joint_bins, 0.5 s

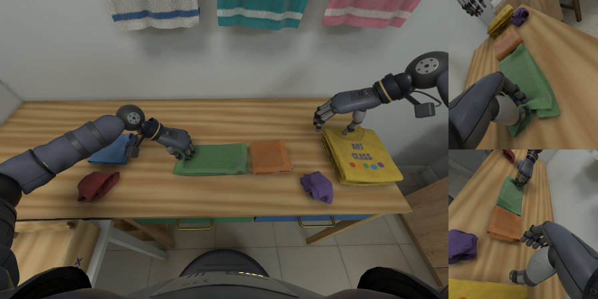R joints 79 72 -79 95 118 -69 -58, 494 -323 942, 0 0 -100, 24 97 0, 60, tips 15 9 124, 21 84 125, 4 84 125, -13 85 122, -28 87 110. L joints 51 49 -65 97 97 -60 -54, 481 143 802, 0 -7 -100, -4 100 -7, 1, tips 14 -37 124, 18 -53 125, 4 -54 125, -13 -48 121, -28 -50 110. Torso joints 653. Base. Head 0 54. Camera 123 0 1354, 58 0 -81, 0 -100 0

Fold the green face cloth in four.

128 128 128 128 128 128 128 159 128 128 128 128 128 128 128 128 128 128 128 128 128 128 128 127 131 130 128 130 127 125 137 126 167 137 129 95 133 128 103 131 128 104 128 128 105 127 128 128 128 128 128 128
